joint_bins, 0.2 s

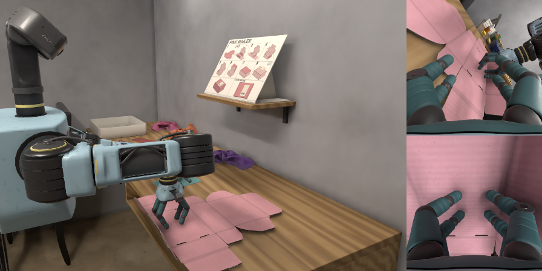R joints 92 13 -107 97 87 -74 -92, 412 17 18, 4 0 -100, -100 4 -5, 34, tips 18 -26 131, 19 25 131, -19 25 131, -19 -24 131. L joints 46 47 -51 60 144 -81 44, 529 197 83, 1 -98 -19, -59 -16 80, 61, tips 18 39 131, 19 -39 131, -19 -39 131, -19 39 131. Torso joints 637. Base. Camera 42 -861 528, 47 85 -24, 87 -49 0

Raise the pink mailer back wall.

136 123 116 154 85 127 171 91 128 128 128 128 128 128 128 128 128 128 128 128 128 127 128 129 128 130 129 141 128 128 128 128 128 128 128 128 128 128 128 128 128 128 128 128
